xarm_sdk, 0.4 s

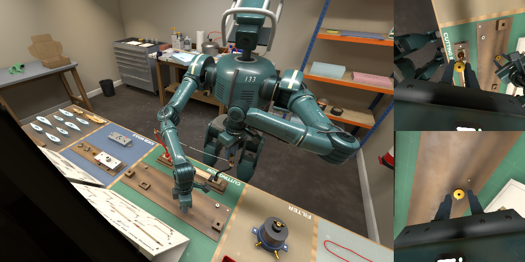R 538 -1 34, 1 0 -100, 77 64 1, 37. L 347 97 221, 0 0 -100, 93 -38 0, 23. Base. Camera 857 238 740, -68 -40 -62, -52 86 1
right.set_servo_cartesian([538.0, -0.9, 33.9, 179.6, 0.7, 129.9])
right.set_gripper_position(284)
left.set_servo_cartesian([346.8, 97.0, 221.3, 179.9, 0.1, 67.9])
left.set_gripper_position(179)
base.move(0.0, 0.0, 0.0)

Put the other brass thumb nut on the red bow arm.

right.set_servo_cartesian([537.2, -0.4, 20.8, 179.6, 0.7, 129.9])
left.set_servo_cartesian([346.7, 97.0, 221.5, 179.9, 0.1, 67.8])
left.set_gripper_position(0)
base.move(0.0, -0.1, 0.0)
